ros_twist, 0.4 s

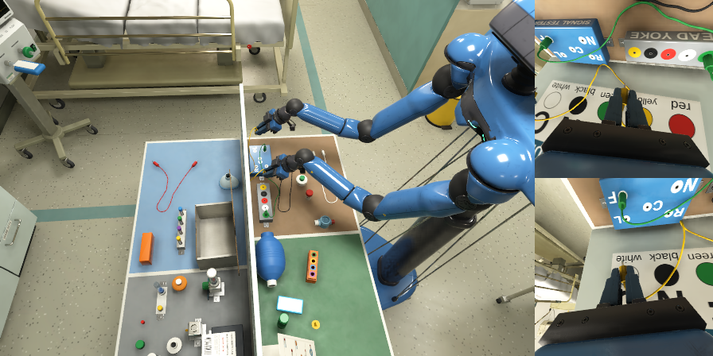R 729 -257 186, 66 5 -75, -24 96 -15, 13. L 653 -52 154, 64 -8 -76, 0 99 -10, 13. Base. Camera 563 759 1338, 6 -55 -83, -98 -17 4

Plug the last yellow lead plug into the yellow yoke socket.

right_twist: {linear: {x: 0.003, y: 0.002, z: -0.178}, angular: {x: 0.31, y: 0.08, z: -0.33}}
right_gripper: {position: 0.000}
left_twist: {linear: {x: -0.001, y: -0.001, z: -0.120}, angular: {x: 0.23, y: -0.01, z: -0.18}}
left_gripper: {position: 0.000}
cmd_vel: {linear: {x: 0.000, y: 0.000}, angular: {z: 0.000}}
